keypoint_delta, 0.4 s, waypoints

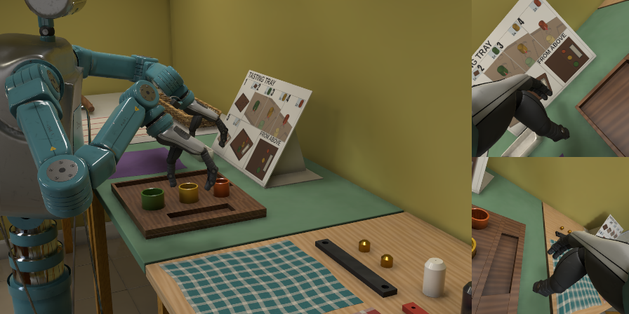R -111 470 1329, 0 100 1, 99 0 -15, 66, tips 15 6 124, 21 87 125, 4 88 126. L -95 509 1778, 0 100 -1, -95 0 -30, 76, tips 15 -1 124, 21 -92 125, 5 -93 126. Base. Camera 1400, -1 30 96, 100 2 0

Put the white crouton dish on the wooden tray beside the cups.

R500500500496500501504500500t500500500i500500500m500500500 L467500662501501489501500513t500500500i500500500m500500500 B500500500
